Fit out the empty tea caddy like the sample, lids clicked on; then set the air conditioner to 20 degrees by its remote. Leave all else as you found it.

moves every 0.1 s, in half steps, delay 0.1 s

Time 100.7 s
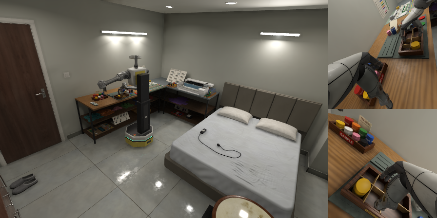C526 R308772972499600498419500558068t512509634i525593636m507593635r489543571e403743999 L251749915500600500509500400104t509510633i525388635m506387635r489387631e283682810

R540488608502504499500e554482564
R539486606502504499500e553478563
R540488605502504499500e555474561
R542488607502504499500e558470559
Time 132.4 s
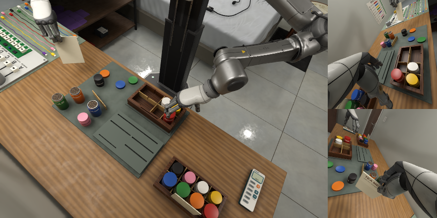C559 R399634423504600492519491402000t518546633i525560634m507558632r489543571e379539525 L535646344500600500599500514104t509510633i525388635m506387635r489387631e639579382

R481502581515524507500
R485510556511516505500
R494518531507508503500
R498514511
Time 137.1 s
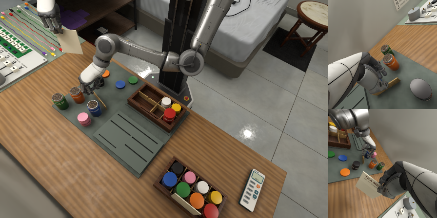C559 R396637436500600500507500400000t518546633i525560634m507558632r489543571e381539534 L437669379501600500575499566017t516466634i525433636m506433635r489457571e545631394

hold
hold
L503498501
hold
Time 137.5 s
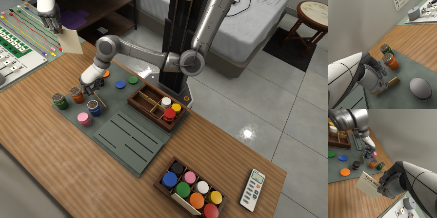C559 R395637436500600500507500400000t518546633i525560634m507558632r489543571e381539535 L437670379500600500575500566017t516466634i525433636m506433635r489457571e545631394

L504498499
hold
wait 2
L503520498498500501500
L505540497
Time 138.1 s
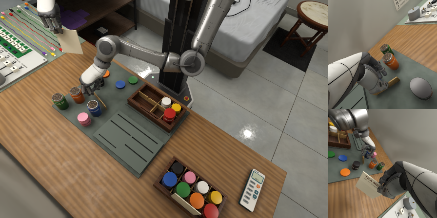C559 R396637436500600499507499400000t518546633i525560634m507558632r489543571e381539535 L438670379500600500575500566017t516466634i525433636m506433635r489457571e545632394

L506552498
L506548501
L503530501
hold
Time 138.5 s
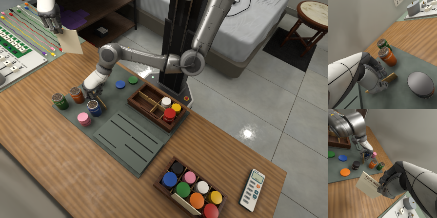C559 R396637436500600500507500400000t518546633i525560634m507558632r489543571e381539535 L438680379500600500575500566017t516466634i525433636m506433635r489457571e546634397

hold
hold
Lt502489499i499509497m500508497
hold
Lt502489498i499508497m500508497
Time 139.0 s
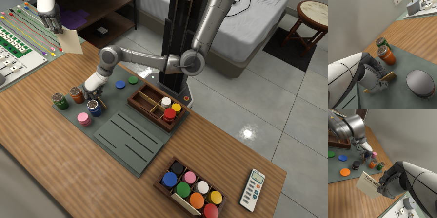C559 R396637436500600500507500400000t518546633i525560634m507558632r489543571e381539535 L438681378500600500575500566008t517461634i525438634m506437634r489457571e546634397

Lt502492498i499507498m500507497
Lt502487496m499507497
Lt503486496m499507497
Li499507497m499507497
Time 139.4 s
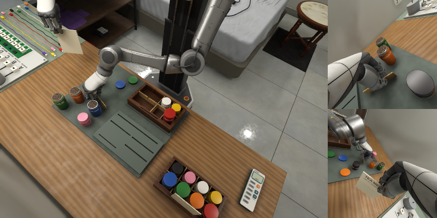C559 R396637436500600500507500400000t518546633i525560634m507558632r489543571e381539534 L438681378500600500575500566000t517457634i525441634m506441632r489457571e546634397

Li498509496m500508496
hold
Lm500509495
hold
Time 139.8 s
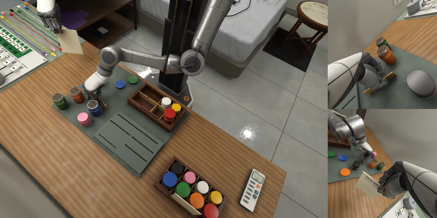C559 R395637436500600500507500400000t518546633i525560634m507558632r489543571e381539534 L438681378500600500575500566000t517457634i524442633m506442632r489457571e546634397

hold
L504484502
L504468502
L507458503500502500500
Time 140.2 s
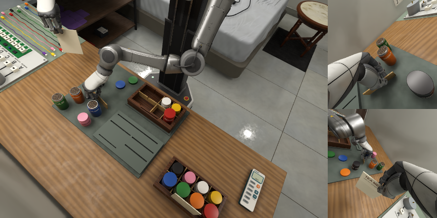C559 R395637436500600500507500400000t518546633i525560634m507558632r489543571e381539534 L438678379500600500575500566000t517458634i524442633m506443632r489457571e547633396

L517460503500508500500
L539468504499522498500e538486464
L564478505499538498500
L584482505499550498500
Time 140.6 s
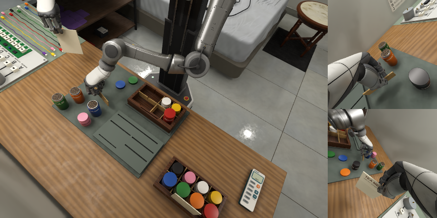C559 R395637436500600499507499400000t518546633i525560634m507558632r489543571e381539534 L445671379500600498584501554000t517458634i524442633m506443632r489457571e555631390

L597484506499556496500
L602482507499560496500
L601482508501562497500
L601482508501560497500
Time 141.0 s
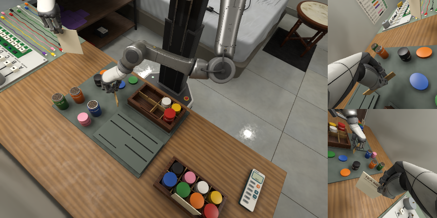C559 R396637436500600499507499400000t518546633i525560634m507558632r489543571e381539535 L465668381501600496599499515000t517458634i524442633m506443632r489457571e577622378

L601482508499560496500
L602482507499560496500
L601480506501560497500
L601480506501560497500
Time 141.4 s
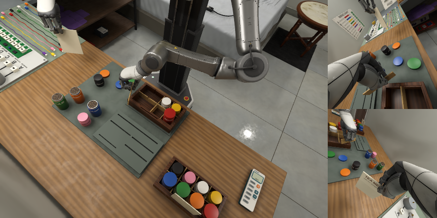C559 R396637436500600500507500400000t518546633i525560634m507558632r489543571e381539535 L485664382501600493596497473000t517458634i524442633m506443632r489457571e595604367

L598484508501558497500
L582490507502548496500
L561498504502536496500
L536516502501522497500
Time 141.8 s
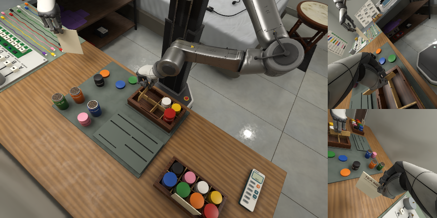C559 R396637436500600500507500400000t518546633i525560634m507558632r489543571e381539535 L502662383500600492581495442000t517458634i524442633m506443632r489457571e604587361

L517534500
L506528501
hold
hold
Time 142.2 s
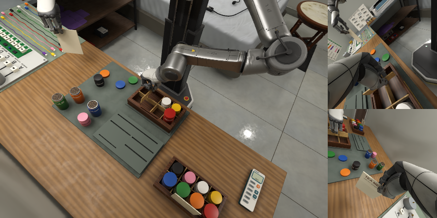C559 R396637436500600500507500400000t518546633i525560634m507558632r489543571e381539534 L504667383500600492579495439000t517458634i524442633m506443632r489457571e604588362

hold
L501502502497504495500
L498504501493506490500
L496506501492506488500
L495504503492504488500
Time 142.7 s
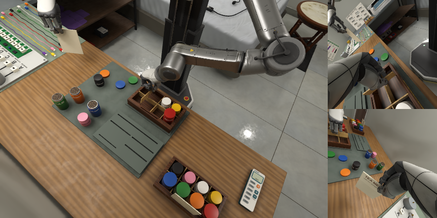C559 R396637436500600500507500400000t518546633i525560634m507558632r489543571e381539534 L504668383505599489577490437000t517458634i524442633m506443632r489457571e601589360

L499506503
L501506502
L501506502498500501500
hold
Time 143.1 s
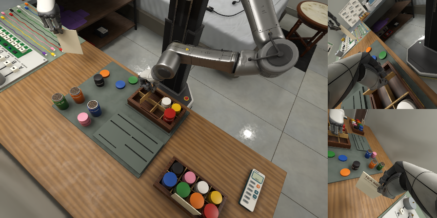C559 R396637436500600500507500400000t518546633i525560634m507558632r489543571e381539535 L503670383508599486575485436000t517458634i524442633m506443632r489457571e599590360

L503502501
L504502499498502501500
L503502501500502500500
L502502503503502498500
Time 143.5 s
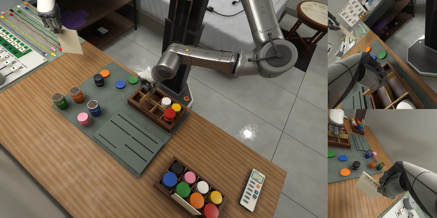C559 R396637436500600500507500400000t518546633i525560634m507558632r489543571e381539535 L503670383508599485575484436000t517458634i524442633m506443632r489457571e599590360

L499502503507502495500e483490490
L501502502507502495500e482488488
L500500500505500497500
L502500499503496498500
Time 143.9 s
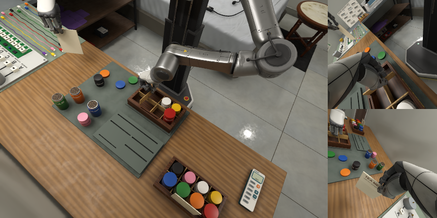C559 R396637436500600500507500400000t518546633i525560634m507558632r489543571e381539535 L503671383510599489574485434000t517458634i524442633m506443632r489457571e596589359

L503498501502494499500
L504500499502494499500
L503500501502498499500
L501500502502504499500
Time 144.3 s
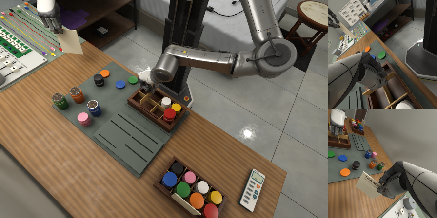C559 R396637436500600500507500400000t518546633i525560634m507558632r489543571e381539535 L503671383512599491576485437000t517458634i524442633m506443632r489457571e596589359

L499498503502506499500
L499500503502506499500
L501502502500502500500
L503502501500498500500
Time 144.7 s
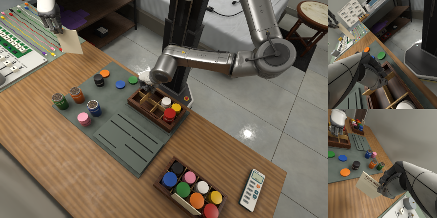C559 R396637436500600500507500400000t518546633i525560634m507558632r489543571e381539535 L503671383512599492573485434000t517458634i524442633m506444631r489457571e595588358

L502504499500496500500
L502508499
hold
L503502501498500501500
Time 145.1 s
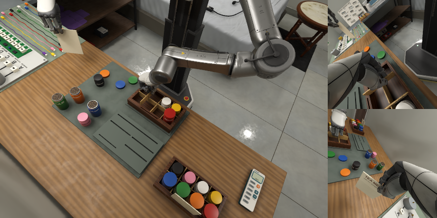C559 R396637436500600500507500400000t518546633i525560634m507558632r489543571e381539535 L503673383513599492575485435000t517458634i524442633m506444631r489457571e595589359

hold
hold
L501498502
L501500502
L501502502
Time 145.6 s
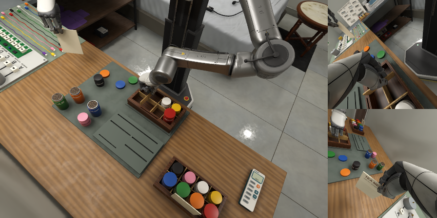C559 R396637436500600500507500400000t518546633i525560634m507558632r489543571e381539535 L503673383512599491575485435000t517458634i524442633m506444631r489457571e595589359

L501506502
L501510502
L501512502
L501510502
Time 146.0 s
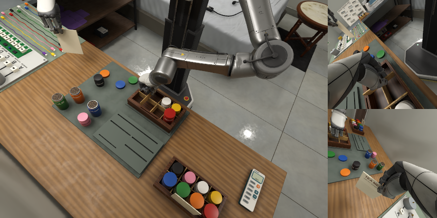C559 R396637436500600500507500400000t518546633i525560634m507558632r489543571e381539535 L503675383512599491575485435000t517458634i524442633m506444631r489457571e595591359

L501510502
L501510502
L503512501
L503512501
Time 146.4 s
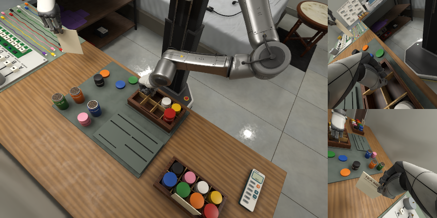C559 R396637436500600500507500400000t518546633i525560634m507558632r489543571e381539535 L503677383512599491575485435000t517458635i524442633m506444631r489457571e595592360

L503510501502500499500
L501510502
L500510500503500498500
hold
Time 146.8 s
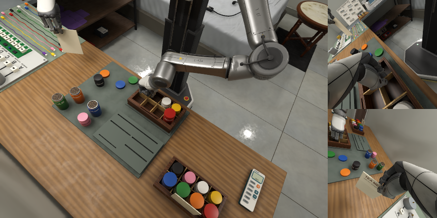C559 R396637436500600500507500400000t518546633i525560634m507558632r489543571e381539535 L503679383513599492575485435000t517458635i524442633m506444631r489457571e594593360

L503498501500500500500
L503498501498500501500
hold
hold
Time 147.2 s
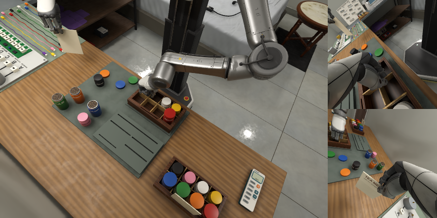C559 R396637436500600500507500400000t518546633i525560634m507558632r489543571e381539535 L503679383513599493574485435000t517459635i524443633m506444631r489457571e594593360

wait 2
Lt503486496i499506498m500504499
L501502502t501494498i500503499m500502499
Lt500500499i500500499m500500499
Lt500501500i500499500m500499500
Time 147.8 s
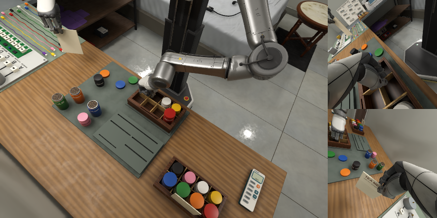C559 R396637436500600500507500400000t518546633i525560634m507558632r489543571e381539535 L503679383513599492574485435000t517460635i524443633m506444631r489457571e594593360

hold
L503500501t500500499i500499500m500498500
Lt500501500i500498500m500498500
Lt499506500i500493501m500493501
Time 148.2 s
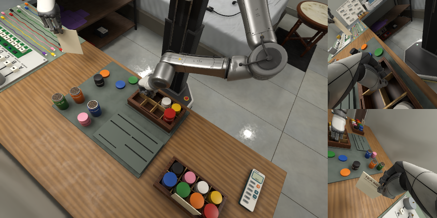C559 R396637436500600500507500400000t518546633i525560634m507558632r489543571e381539535 L503680383513599492574485435003t517461635i524441633m506443631r489457571e594593360

Lt498511500i501487502m500488503
L501478502t498512499i501484502m500484503
L501452502t498511499i501484501m500484502
L492436496501498502500t498510500i501486501m500485502
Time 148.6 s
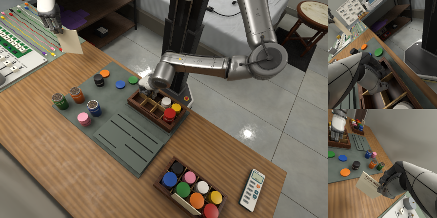C559 R396637436500600500507500400000t518546633i525560634m507558632r489543571e381539535 L503677383513599492574485435029t515472634i525426635m507428634r489457571e594591359

L477438487501492502500t498510500i500488500m500487501
L451454475499482503500t498511500i500488500m500488501
L427470461501474504500t498511500i500489500m500489500
L409482453502468506500
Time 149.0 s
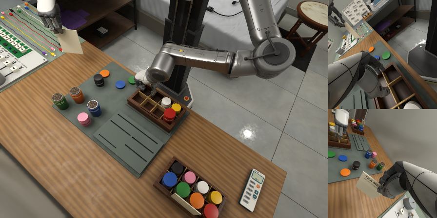C559 R396637436500600500507500400000t518546633i525560634m507558632r489543571e381539535 L495666379512599494580486442058t513485634i525410635m507411635r489457571e590588357

L403484448500466507500i500498500m500497500
L403484448498466508500i500501500m500501500
L403482450498464508500i500502500m500501500
L402482449498464508500
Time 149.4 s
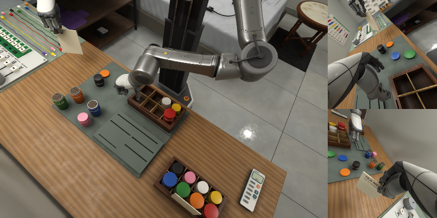C559 R395637436500600500507500400000t518546633i525560634m507558632r489543571e381539535 L475663369509600497592491462068t512491634i525406635m507407635r489457571e577593357

L402484449498464508500
L403486448498466508500
L403484448498466508500
L404484449498464508500
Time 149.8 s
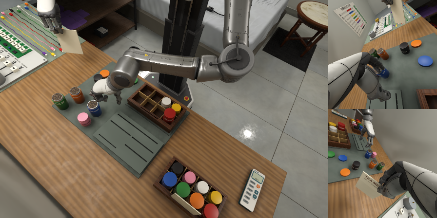C559 R395637436500600500507500400000t518546633i525560634m507558632r489543571e381539535 L454660358505600500599495487068t512491634i525407635m507407635r489457571e561596359

L404484449498464508500
L417490457497470507500e419504520
L436498467497476507500
L461516478496484505500
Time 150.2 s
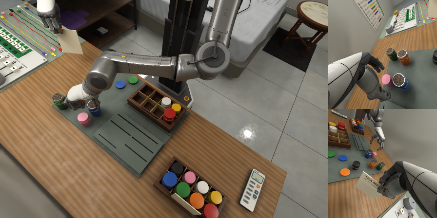C559 R395637436500600500507500400000t518546633i525560634m507558632r489543571e381539535 L435658348501600501600499510068t512491634i525407635m507407635r489457571e545597362

L485534489
L498534497
hold
hold
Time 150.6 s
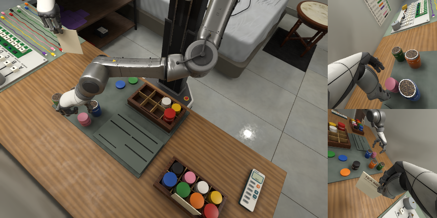C559 R396637436500600500507500400000t518546633i525560634m507558632r489543571e381539535 L431663346500600500599500515068t512491634i525407635m507407635r489457571e542600365

hold
L504518499500498500500t500499500i500502500m500502500
L504536499t501497500i500505500m500505500
L504546499
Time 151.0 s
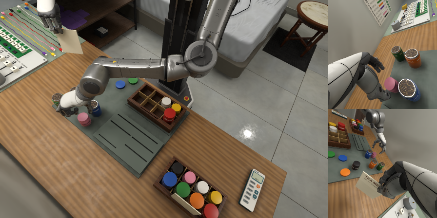C559 R396637436500600499507499400000t518546633i525560634m507558632r489543571e381539535 L431666346500600500599500515067t512491634i525408635m507408635r489457571e542602366

L503542501t501497500i500505500m500505500
L503536501t501496500i500505500m500505500
L503526501i500505500m500505500
L503514501t501496500i500505500m500505500
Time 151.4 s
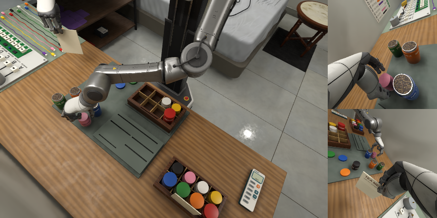C559 R395637436500600500507500400000t518546633i525560634m507558632r489543571e381539535 L431675345500600500599500515056t513486634i525415636m506415635r489457571e540605369

Lt501496500i500505500m500505500
Lt501496500i500505500m500505500
Lt501496500i500505500m500505500
Lt501496500i500505500m500505500
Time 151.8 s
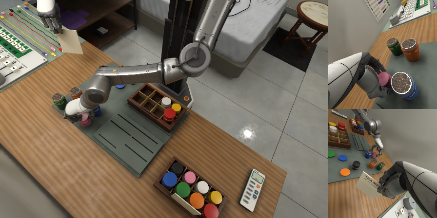C559 R396637436500600500507500400000t518546633i525560634m507558632r489543571e381539535 L431676346500600500599500515045t513482634i525421636m506421635r489457571e540606370

Lt501495500i500505500m500505500
Lt501495500i500506500m501500500
Lt501491499i500504499m500504499r500500499
Lt502476494i499511497m500511496r500500497
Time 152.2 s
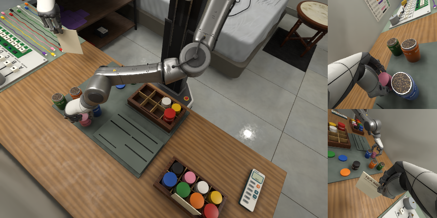C559 R395637436500600500507500400000t518546633i525560634m507558632r489543571e381539535 L431676346500600500599500515039t514479634i526425636m507423636r489457571e540606370

Lt504462487i497518494m499519492
Lt504460486i497520494m499520492r500500497
L504494502t504460485i497522493m499522492r500500497
L504474502t504460485r500500497
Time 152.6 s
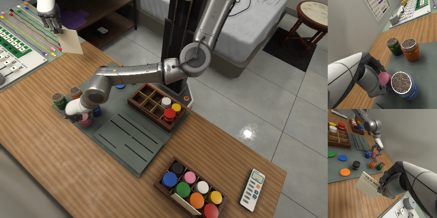C559 R396637436500600500507500400000t518546633i525560634m507558632r489543571e381539535 L431676346500600500599500515036t514476634i526425635m506425635r489457568e540606369

L503452501t504460485r500500497
L503422501t504460485i497522493r500499497
L506404501t504460485r500499497e510456469
L509400503500498500500t504460485r500499497e515454468
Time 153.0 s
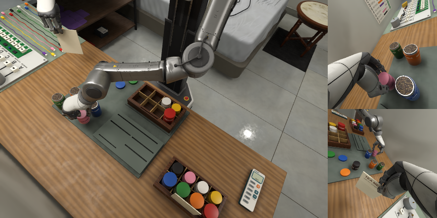C559 R395637436500600500507500400000t518546633i525560634m507558632r489543571e381539535 L431665346500600500599500515035t514476634i526425635m506425636r489456564e543600365

L520410508500496500500t504460485
L541436518502490499500t504460485r500499498
L563464527502486499500t504460485
L584492534502480499500t504460485r500498499
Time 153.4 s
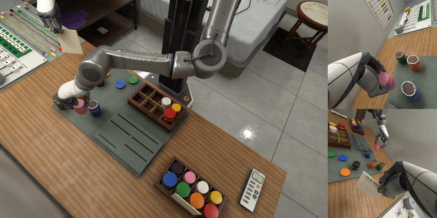C559 R395637436500600499507499400000t518546633i525560634m507558632r489543571e381539535 L437649348500600500598500521035t514476634i526425635m506425636r489455561e552597360

L598508540502476499500t504460485
L604516545502476499500t504460485
L602516546502476499500t504460485
L601516545502474499500t504460485
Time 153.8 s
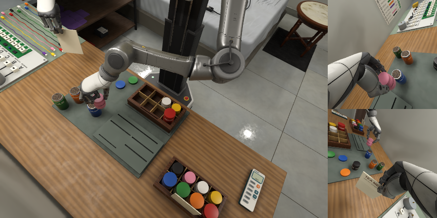C559 R396637436500600499507499400000t518546633i525560634m507558632r489543571e381539535 L456650356499600500593501536035t514476634i526425635m506425636r489453560e571605364

L601516545502474499500t504460485
L604516545502474499500t504460485
L604516545501476497500t504460485e581522534
L604516545501476497500t504460485e580518535
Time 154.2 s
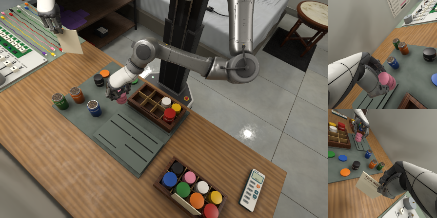C559 R396637436500600499507499400000t518546633i525560634m507558632r489543571e381539535 L476653365499600500585501553035t514476634i526425635m506425636r489453560e589612371

L604516545499474498500t504460485e580520542
L603516543500474500500t504460485
L600514543502476499500t504460485
L589514538501478497500t504460485
